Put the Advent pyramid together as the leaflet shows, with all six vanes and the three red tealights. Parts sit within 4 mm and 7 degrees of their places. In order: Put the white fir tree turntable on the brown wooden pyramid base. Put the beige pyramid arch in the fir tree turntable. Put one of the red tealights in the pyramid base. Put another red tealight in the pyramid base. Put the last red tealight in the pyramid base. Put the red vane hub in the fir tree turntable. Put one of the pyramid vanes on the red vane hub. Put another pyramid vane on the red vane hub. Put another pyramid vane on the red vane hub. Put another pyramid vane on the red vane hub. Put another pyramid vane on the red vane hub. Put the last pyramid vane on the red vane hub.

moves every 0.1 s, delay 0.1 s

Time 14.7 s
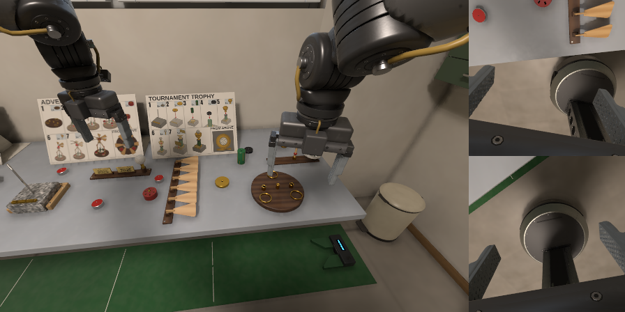C537 R533570324500600500598500478110e566475268 L420569353500600500598500478110e390492298 E513537

hold
E490506
E464520
E432539
E406553
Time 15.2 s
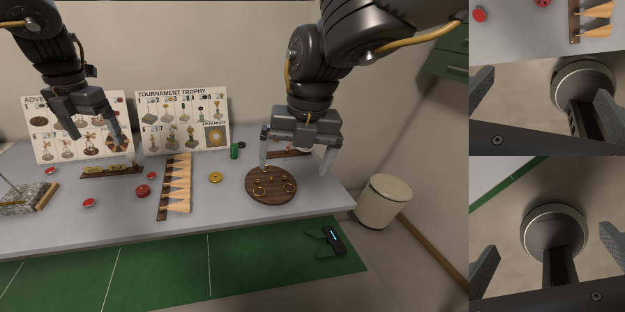C539 R526569326500600500599500485110e563474273 L411568348500600500599500485110e385491290 E509540

E399558
E414549
E445532
hold
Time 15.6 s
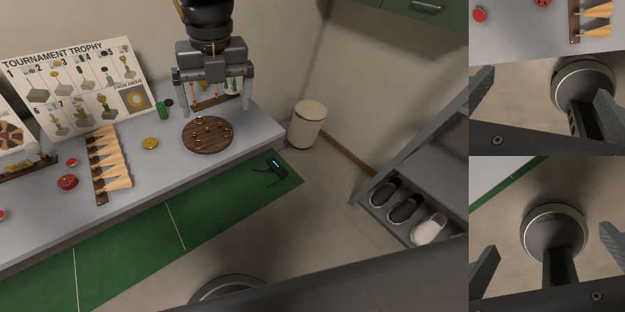C551 R490565332500600500598500521110e543469294 L375564312500600500598500520110e370487249 E488551

hold
hold
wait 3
R500499500 L500499500
R500496500e500496500 L500496500e500496500
